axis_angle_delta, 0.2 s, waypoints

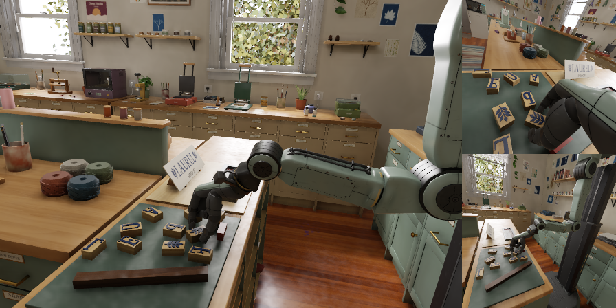R 534 -19 891, 22 24 -95, 74 -68 0, 23, tips 19 28 149, 20 86 150, 8 53 79, -14 50 69. Base. Camera 331 595 1305, 20 -93 -31, -97 -22 4

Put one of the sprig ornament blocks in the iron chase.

position: 0.0 0.0 1.8; rotation: -0.26 -0.41 0.88 0.6; gripper: 3.8; thumb: 0.0 -1.1 0.0; index: 0.0 1.1 0.0; middle: 0.0 -0.1 0.8; ring: 0.0 -0.2 0.8
base: 0.0 0.0 0.0
